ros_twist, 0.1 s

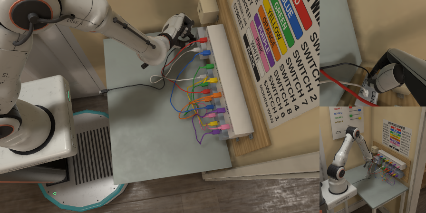R 712 260 121, 78 -4 -63, 7 100 3, 0, tips 22 53 176, 22 83 178, 10 64 89, -14 61 80, -31 60 72. Camera 451 -270 920, 7 32 -95, 97 -24 -1

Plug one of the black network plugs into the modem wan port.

twist: {linear: {x: -0.015, y: 0.010, z: 0.002}, angular: {x: 0.00, y: 0.00, z: 0.00}}
gripper: {position: 0.001}
thumb: {thumb_x: -0.003, thumb_y: -0.048, thumb_z: 0.020}
index: {index_x: -0.002, index_y: 0.047, index_z: 0.026}
middle: {middle_x: 0.000, middle_y: 0.000, middle_z: 0.000}
ring: {ring_x: 0.000, ring_y: 0.000, ring_z: 0.000}
little: {little_x: 0.000, little_y: 0.000, little_z: 0.000}
